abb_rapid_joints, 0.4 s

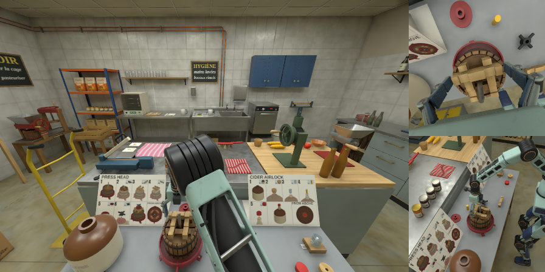R joints -39 40 -16 93 13 49 20, 503 253 188, 0 -1 -100, -2 -100 1, 133. Torso joints 402. Base. Camera 13 135 817, 93 0 -37, 0 -100 0
MoveAbsJ [-39.5,40.1,-15.7,92.6,12.9,49.4,20.0], vmax, fine, tool0;
g_MoveTo 133.1;
Set_torso [402.4];
Set_base [0.0,0.0,0.0];

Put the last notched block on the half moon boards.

MoveAbsJ [-39.7,35.4,-16.5,94.2,11.6,52.4,20.2], vmax, fine, tool0;
